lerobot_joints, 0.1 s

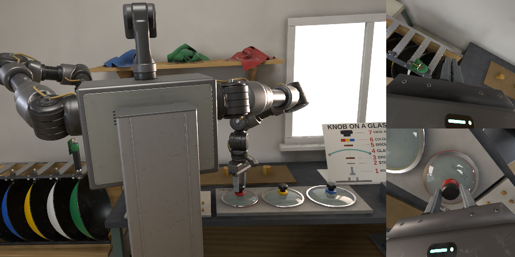R joints 79 63 -114 121 -63 -21 108, 353 -396 878, 0 0 -100, -58 81 0, 44. L joints 112 30 -107 113 -71 -30 -8, 632 201 1168, 70 1 -71, 1 -100 0, 3. Torso joints 832. Base. Camera -861 88 1497, 94 -22 -26, -24 -97 -5
{"right_j1.pos": 79.3, "right_j2.pos": 62.9, "right_j3.pos": -113.6, "right_j4.pos": 121.0, "right_j5.pos": -63.2, "right_j6.pos": -20.5, "right_j7.pos": 108.5, "right_grip.pos": 40, "left_j1.pos": 111.5, "left_j2.pos": 29.8, "left_j3.pos": -107.3, "left_j4.pos": 113.4, "left_j5.pos": -71.1, "left_j6.pos": -29.8, "left_j7.pos": -8.2, "left_grip.pos": 3, "t1.pos": 832.0, "forward.pos": 0.0, "left.pos": 0.0, "turn_left.pos": 0.0}

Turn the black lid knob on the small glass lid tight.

{"right_j1.pos": 79.2, "right_j2.pos": 62.9, "right_j3.pos": -113.6, "right_j4.pos": 121.0, "right_j5.pos": -63.2, "right_j6.pos": -20.6, "right_j7.pos": 108.4, "right_grip.pos": 68, "left_j1.pos": 111.5, "left_j2.pos": 29.8, "left_j3.pos": -107.3, "left_j4.pos": 113.3, "left_j5.pos": -71.1, "left_j6.pos": -29.8, "left_j7.pos": -8.2, "left_grip.pos": 39, "t1.pos": 832.0, "forward.pos": 0.0, "left.pos": 0.0, "turn_left.pos": 0.0}
